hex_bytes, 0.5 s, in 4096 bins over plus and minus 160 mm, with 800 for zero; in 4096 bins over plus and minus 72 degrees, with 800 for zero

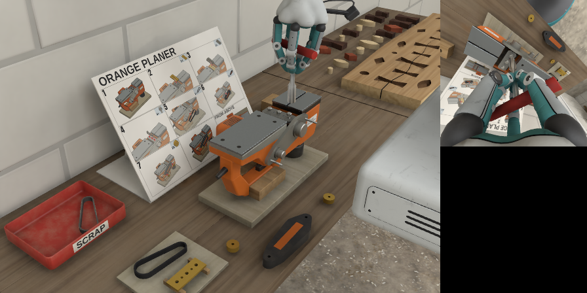R 153 409 946, -9 99 -8, -84 -11 -52, 4, tips 0 -8 146, 9 -3 148, 7 9 146, -5 9 147, -9 -2 147. Base. Camera 698, 0 54 84, 100 0 0

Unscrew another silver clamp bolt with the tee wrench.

7B782B8008557FBDB4D6F8008008008017F580D8008008008007F37F28007F4802800800800
